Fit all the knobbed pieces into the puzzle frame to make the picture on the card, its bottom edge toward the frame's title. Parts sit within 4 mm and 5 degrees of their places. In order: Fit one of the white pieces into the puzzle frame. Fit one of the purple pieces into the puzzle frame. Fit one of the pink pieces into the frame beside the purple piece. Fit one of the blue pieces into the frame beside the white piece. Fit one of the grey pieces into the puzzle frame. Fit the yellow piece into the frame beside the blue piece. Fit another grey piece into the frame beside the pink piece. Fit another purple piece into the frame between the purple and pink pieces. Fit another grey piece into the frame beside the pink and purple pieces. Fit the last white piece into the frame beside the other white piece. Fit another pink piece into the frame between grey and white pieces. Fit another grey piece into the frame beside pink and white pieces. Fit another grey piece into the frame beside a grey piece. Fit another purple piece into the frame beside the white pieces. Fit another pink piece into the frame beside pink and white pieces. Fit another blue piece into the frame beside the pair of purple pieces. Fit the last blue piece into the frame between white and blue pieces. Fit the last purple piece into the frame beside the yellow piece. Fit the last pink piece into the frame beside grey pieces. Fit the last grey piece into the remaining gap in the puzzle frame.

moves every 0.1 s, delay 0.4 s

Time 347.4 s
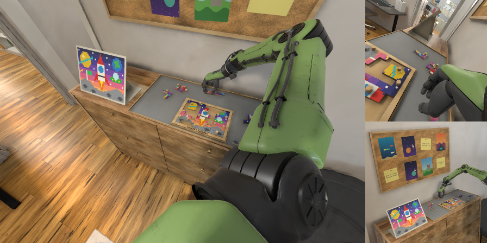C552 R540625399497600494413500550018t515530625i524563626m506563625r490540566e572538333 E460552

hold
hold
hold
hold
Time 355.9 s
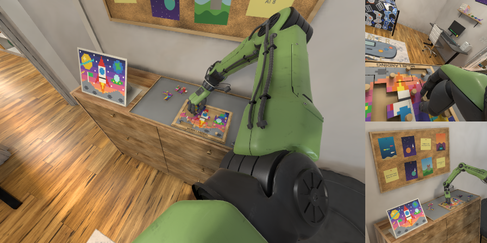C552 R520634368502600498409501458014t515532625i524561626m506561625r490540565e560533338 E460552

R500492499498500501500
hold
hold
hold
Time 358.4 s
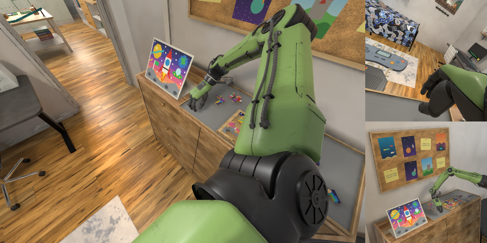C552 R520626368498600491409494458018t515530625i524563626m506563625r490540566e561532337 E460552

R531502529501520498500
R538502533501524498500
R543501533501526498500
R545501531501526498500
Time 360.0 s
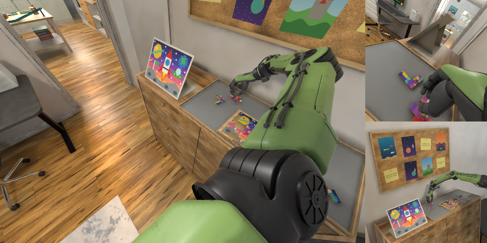C552 R579627398495600493422500562018t515530625i524563626m506563625r490540566e584550326 E460552

R499500500
R500501500
R498506500502499498500
R497512501503499497500
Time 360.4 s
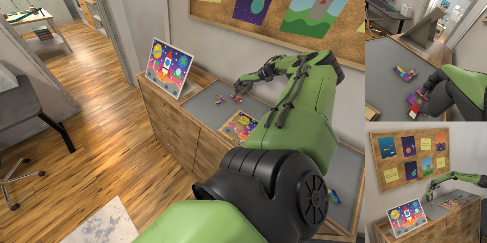C552 R584627399495600494426500568018t515530625i524563626m506563625r490540566e585550325 E460552

R497514501503500497500
R499513500503500498500t500502500i500499500
R500510499503500498500t501505499i499498499m500499500r500500499
R500507500t500505500i500496500m500497500r500500501
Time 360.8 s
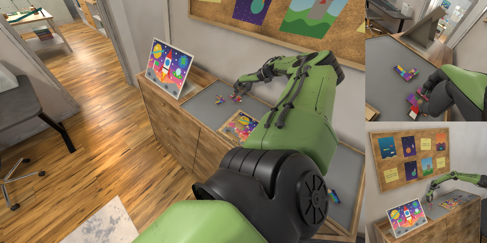C552 R583629399496600495426500567018t515530625i524563626m506563625r490540566e585551325 E460552

R499504500501500499500t500505500i500495500m500495500
Rt500504500m500495500r500500501
Rt500505500i500494500m500495500
Rt500501500i500494500m500495500
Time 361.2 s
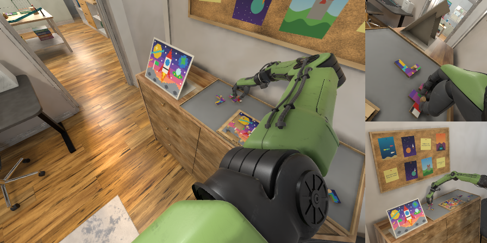C552 R583634399499600499426500567014t515533624i524561625m506563625r490540565e586552324 E460552

Rt500502499i499498499m500499499
Rt500503498r500500498
R500498500r500500497
R500490500498500502500
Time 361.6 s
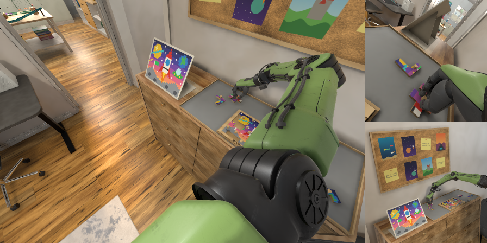C552 R583635399500600500426500567005t515537625i524557626m507557626r490540566e586552324 E460552

R500481500496500504500
R500475500495500504500
R497473501495499504500
R484472503498492503500
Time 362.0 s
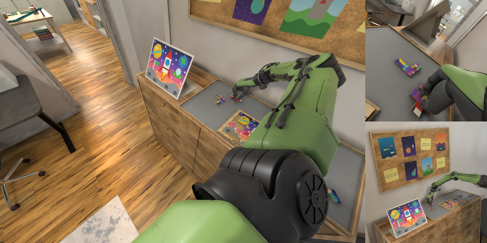C552 R583634399500600499426500567005t515537624i524557625m507558625r490540564e586552324 E460552

R469470504500485502500
R457465504501479502500
R452461502502477502500
R450458499502476502500
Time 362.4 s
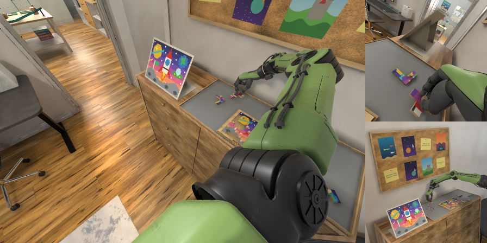C552 R582624399494600493425500566005t515537624i524557625m507558625r490540563e584550326 E460552

R451457495501477503500
R453456491501478503500
R454456488501478503500
R456456484500478503500
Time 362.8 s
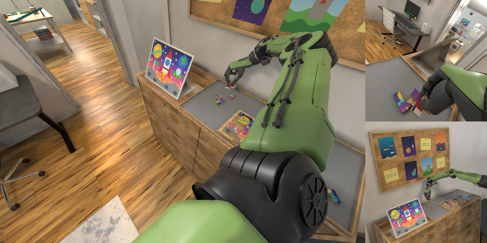C552 R564608401493600493408497540005t515537624i524557625m507558625r490540563e578542330 E460552

R458455480500479503500
R460454476500480503500
R463455473500480503500
R466455469500480503500
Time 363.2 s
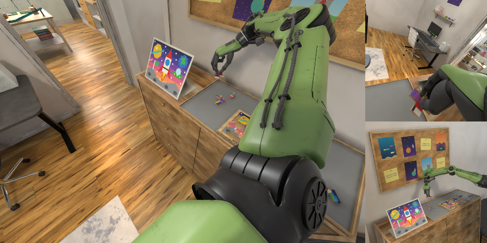C552 R544590397492599492401493507005t515537624i524557625m507558625r490540563e569531333 E460552

R470455464499481503500
R474455460499481502500
R478456457499481502500
R482458454499482501500
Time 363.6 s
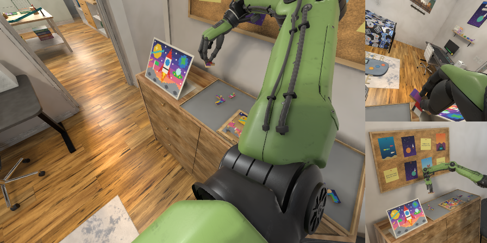C552 R527570387491599490403489477005t515537624i524557625m507558625r490540563e563519332 E460552

R487460451499482501500
R493462448500483501500
R498465446500483500500
R503468444500484499500
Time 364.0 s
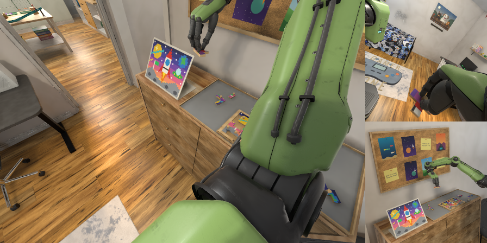C552 R516551371492599487414487451005t515537624i524557625m507558625r490540563e560506325 E460552

R508472443500484499500
R512476444500485498500
R516480446500486497500
R516486455501488498500
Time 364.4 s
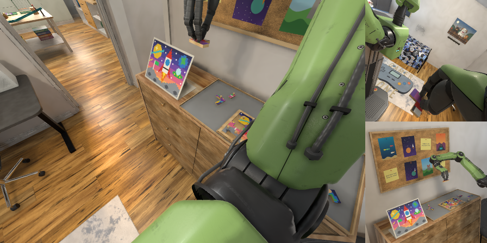C552 R513535349496599486429487431005t515537624i524557625m507558625r490540563e562495314 E460552

R513491467501491498500
R508496483
R503500495
hold
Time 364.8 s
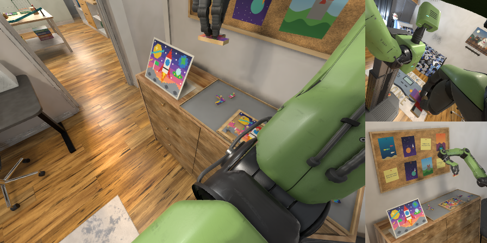C552 R518525326502599488445491417005t515537624i524557625m507558625r490540563e570488300 E460552

hold
hold
hold
B502500500
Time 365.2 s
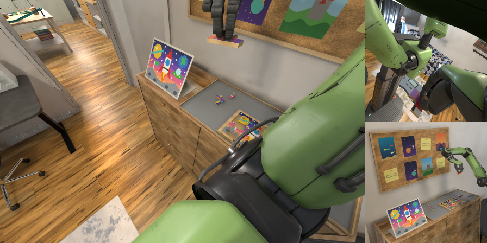C552 R521523319504599488450492414005t515537624i524557625m507558625r490540563e574487294 E460552

B509500500
B519500499
B530500499
B539500499
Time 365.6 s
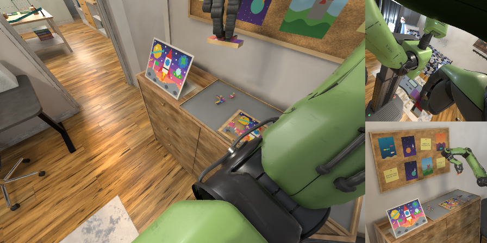C552 R521523319504599488450492414005t515537624i524557625m507558625r490540563e574488295 E460552

B548500499
B554500499
B561500498
B565500498
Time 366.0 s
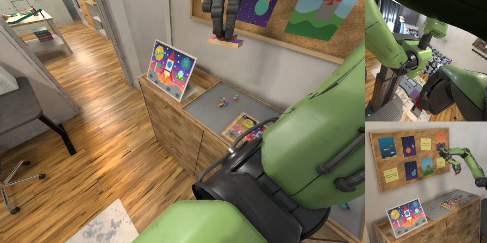C552 R521523319504599488450492414005t515537624i524557625m507558625r490540563e575488294 E460552

B568500497
B569500497
B569500497
B567500497
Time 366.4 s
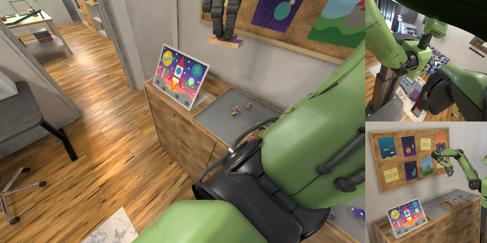C552 R521523319504599488450492414005t515537624i524557625m507558625r490540563e576488292 E460552

B564500497
B560500498
B553500498
B545500498
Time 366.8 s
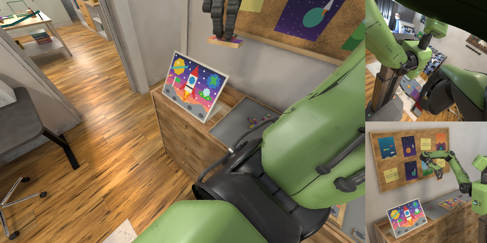C552 R521523319504599488450492414005t515537624i524557625m507558625r490540563e576488292 E460552

B536500498
B527500499
B517500500
hold
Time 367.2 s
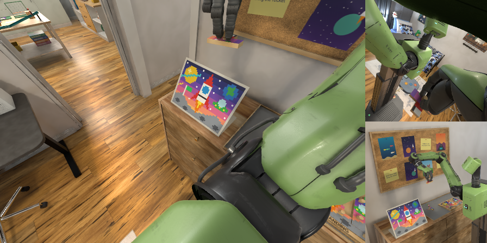C552 R521523319504599488450492414005t515537624i524557625m507558625r490540563e576488292 E460552

B501500496
B499500488
B500500478
B500500469
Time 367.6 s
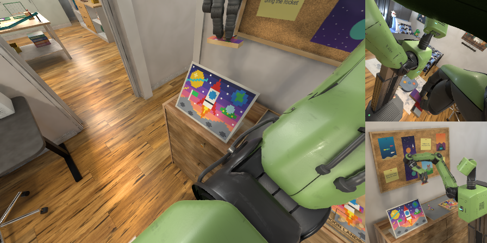C552 R521523319504599488450492414005t515537624i524557625m507558625r490540563e575488294 E460552

R500500501 B500500460
B500500452
B500500445
B500500439
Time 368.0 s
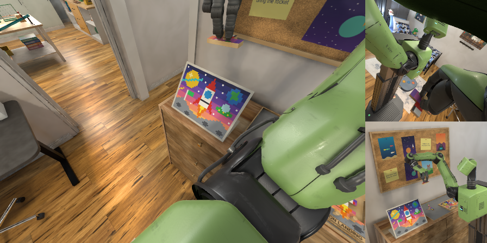C552 R521523319504599488450492414005t515537624i524557625m507558625r490540563e573488296 E460552

B500500433
R500500500500500500500 B500500428
B500500424
B500500420
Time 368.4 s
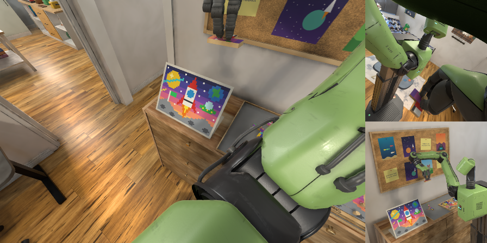C552 R521523319504599488450492414005t515537624i524557625m507558625r490540563e572488296 E460552

B500500418
B500500417
B500500416
B500500417
